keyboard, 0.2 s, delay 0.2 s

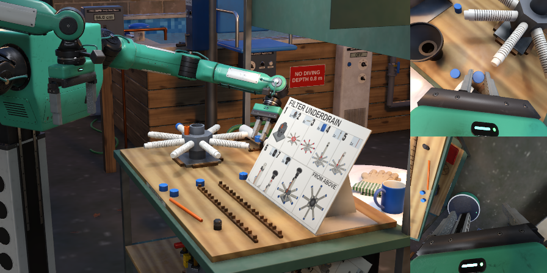R -306 343 1372, 0 100 0, -48 0 -88, 110. L 189 616 2105, -39 78 -49, -79 0 62, 26. Base. Camera 698, 0 28 96, 100 1 0

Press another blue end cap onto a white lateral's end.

R> r1 w1 L> a10 r24 w37 i7 q15 l5 x26
